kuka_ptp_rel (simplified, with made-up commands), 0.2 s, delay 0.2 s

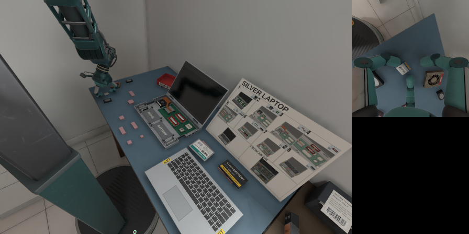R joints -40 23 45 26 -92 22, 335 301 809, 9 24 -97, 98 13 13, 47, tips 0 -32 137, 28 16 136, -27 16 137. Torso joints 837. Base. Camera -140 -401 1419, 63 29 -72, 49 -87 8

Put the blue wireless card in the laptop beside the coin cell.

PTP_REL {A1 -0.02, A2 0.34, A3 -0.86, A4 0.00, A5 0.45, A6 -0.19}
GRIP(47.1)
